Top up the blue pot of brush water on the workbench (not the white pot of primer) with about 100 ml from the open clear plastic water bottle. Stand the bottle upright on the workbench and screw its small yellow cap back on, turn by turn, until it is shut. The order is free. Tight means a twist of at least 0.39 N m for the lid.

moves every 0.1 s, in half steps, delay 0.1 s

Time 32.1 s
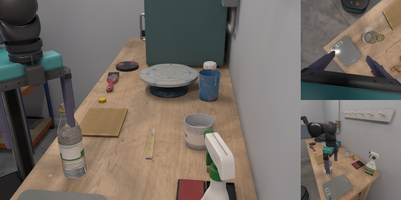C525 R437588405500600500580500560128e422523424

hold
R498506502502504498500
R498514509505510495500
R495524513510518491500
R496532517514522489500
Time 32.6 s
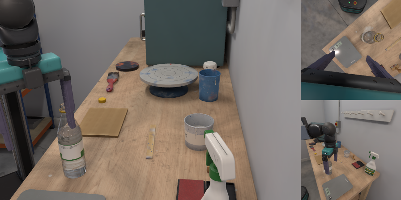C525 R437590406503600502583497556128e421524424

R495536522517528486500
R493536522520530487500
R495524515514522491500
hold
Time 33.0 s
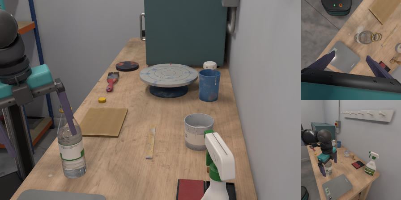C525 R436597410513598513591483537128e413532421

hold
hold
R504508499501506496500
R508516500504514491500
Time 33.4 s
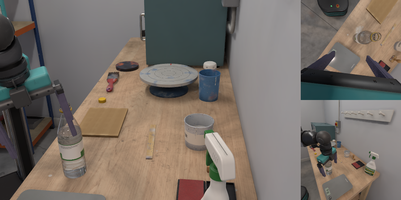C525 R436597411514598514592481535128e412533421

R509524504509522488500
R510526506513530485500
R507528511518536481500
R504526516524540480500
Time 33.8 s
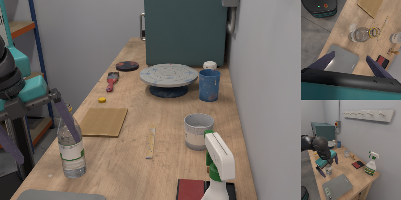C525 R438603412527595517594470516128e407538420

R499526521532544480500
R496522526537546481500
R492516528541548482500
R490508529545546483460
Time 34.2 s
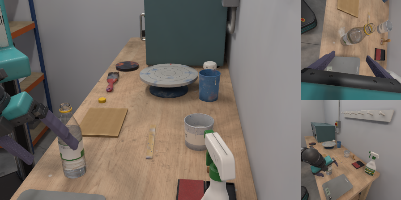C525 R438608416547584527588458477128e394549419

R488504529548544485460
R486500528550542485460
R484496528550540486500
R484492528553536488462
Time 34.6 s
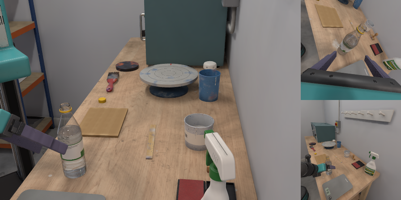C525 R435608422566566535569465436105e380560420

R485490526549530489500
R487492524545526490500
R488492519539522491500
R492496518533516492500
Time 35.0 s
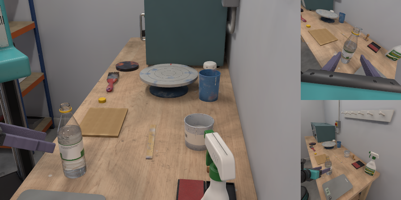C525 R432607428579548539550487414078e369570423

R500504516523512495500
R507512515518508496500
R506510509510504498500
hold
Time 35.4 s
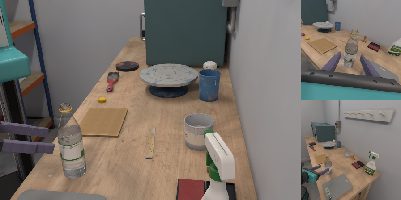C525 R432608431584538539542500409078e365577426

hold
R500500500
R504502501
R516508507
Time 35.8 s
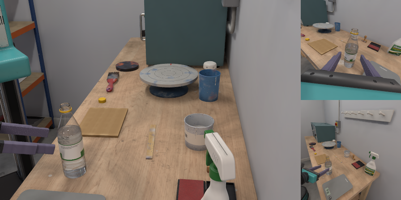C525 R432608431584538539542500409078e365578427

R532516513
R546522520
R553524525
R553524525
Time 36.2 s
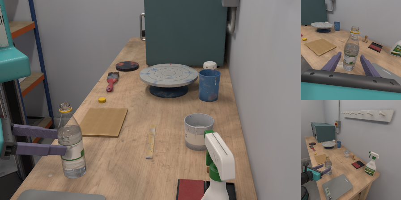C525 R439612434584538540543500410078e370581429

R549522524500500500496
R537518518
R525512513
R513504505500500500496
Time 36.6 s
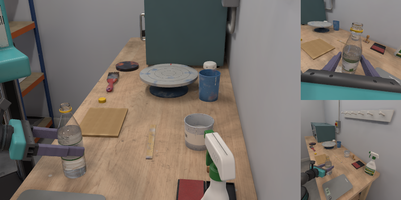C525 R448616439584538540543500410074e378585433

hold
R500500500500500500496
hold
R500500500500500500496
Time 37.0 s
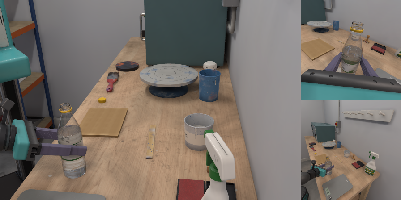C525 R450616439584538540543500410068e380585433

hold
R500500500500500500496
hold
hold
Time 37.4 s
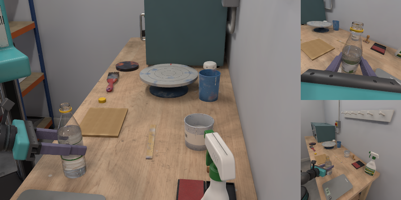C525 R450616439584538540543500410062e380585433

R500500500500500500496
hold
hold
R509480510
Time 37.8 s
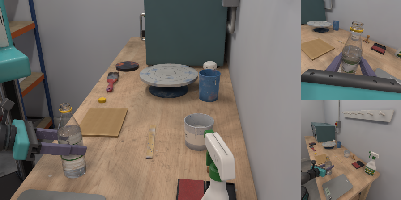C525 R450616439584538540543500410062e380585433

R520460524498502500500
R537450547496504501500
R550456565492506502500
R561468576484508504500
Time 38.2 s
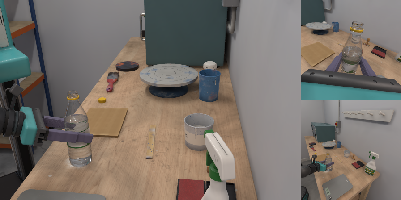C525 R455609446584539537541499409062e383579439

R566478581476510503500
R568484583470510505500
R570488581471510507500
R572492580471510509500
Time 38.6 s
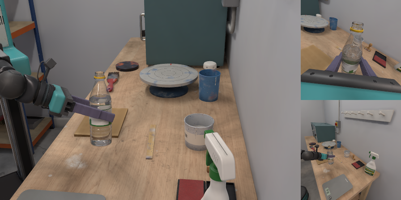C525 R469605463584548523535483408062e393570463

R572494580473510508500
R572498580473510508500
R573500578473510508500
R573502578475510508500
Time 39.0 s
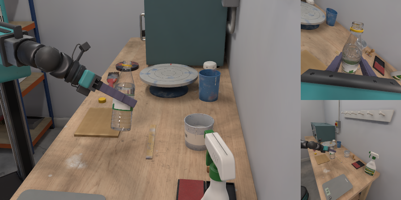C525 R485605480582557506529467410062e405565488

R573502576476510510500
R575504575476510510500
R577504575476510510500
R578504572476508510500
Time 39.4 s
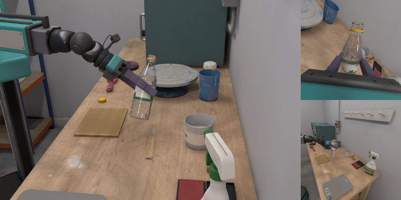C525 R501606496577562489526453416062e421562511

R580504570474508512500
R581508568472508513500
R582510563473508514500
R583512559471508515500
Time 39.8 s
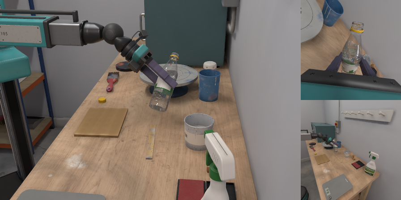C525 R518608511570565472525439425062e442562533

R586512552469506515500
R583512541469504517500
R574512526471502517500
R558510511474502514500
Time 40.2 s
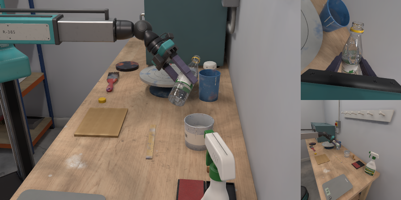C525 R536611521561565454531428438062e466565552

R539508501482500510500
R520502499491498506500
R504498499497498503506
hold
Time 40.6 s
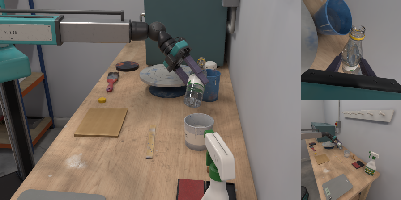C525 R544613522556563447536424446061e479568559

hold
hold
hold
hold
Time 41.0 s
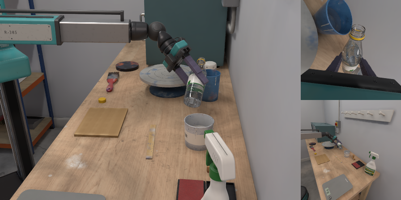C525 R544613522556563447536423447061e479568559

hold
hold
hold
hold
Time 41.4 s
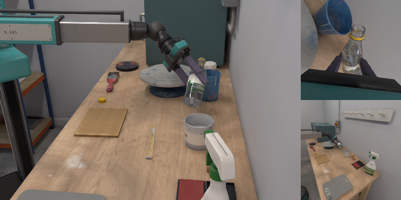C525 R544613522556563447536423447061e479568559

hold
hold
R506498492493502504504
R515496484485504507500
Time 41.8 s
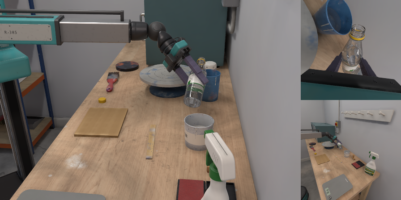C525 R544613522556563447536423447061e479568559

R518496481484506510500
R515496484486504509500
R508496490
hold
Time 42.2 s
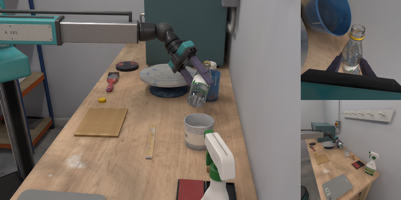C525 R547613518550561439539421454060e486569561

hold
hold
R500496500498502500500
hold
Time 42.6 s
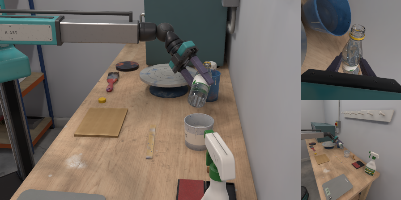C525 R547613518550561439539421454060e487569561

hold
R498498500
hold
hold
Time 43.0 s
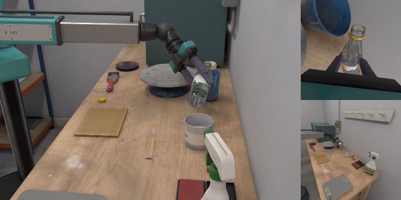C525 R547613518550561438539420454060e488569561

hold
hold
hold
hold
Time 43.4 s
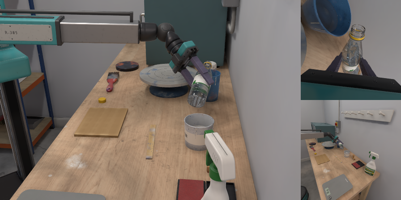C525 R547613518550561438539420454060e487569561

R497490497489498505500
R497484495477498507500
R497486497477500507500
R497488497483500506500
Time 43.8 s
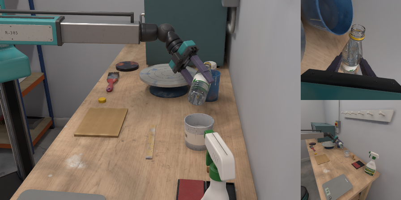C525 R547611517549556433542418462060e488570563

R497488497487500505500
R497486497489500505500
R500488498491500504500
R500488498493500504500
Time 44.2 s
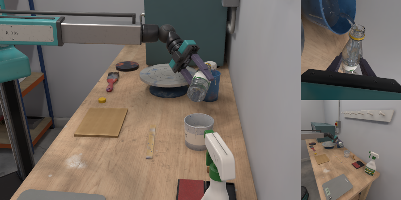C525 R547610517547551428545416469060e489572566

R500492500494500501500
R498494500496500501500
R498496500
R500494500498500500500
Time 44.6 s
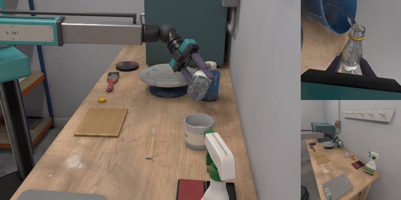C525 R547608517546549426547416473060e490572567

R500494500
R498494500496500501500
hold
R498496500
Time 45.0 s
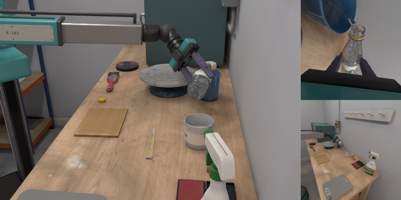C525 R547608516546548425547416474060e490572567

R500496500498500500500
hold
R500496500498500500500
R498494500498500500500
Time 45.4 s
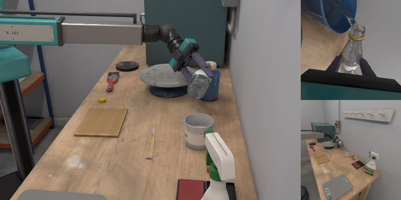C525 R547607516545548425547415475060e490572568

R498494500
R498494500498500500500
R500496500496500501500
R500496500
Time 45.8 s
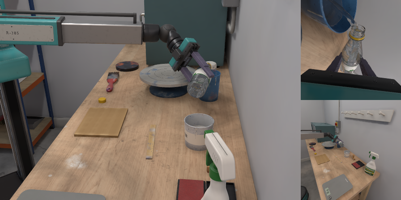C525 R547607516545547424548415476060e490572568

hold
R498496500498500502500
R498494500
R500496500498500500500
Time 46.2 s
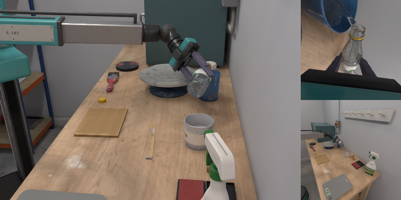C525 R547606516545546423549416477060e490572568

R500500500500500498500
R500504500503500497500
R500506500508500498500
R498510502512500497500
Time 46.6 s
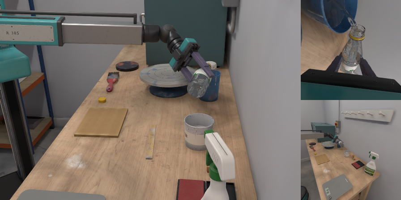C525 R547607516545546424548415477060e490572568

R498516502517500494500
R501520504521500491500
R501516506524500490500
R502512508524500490500
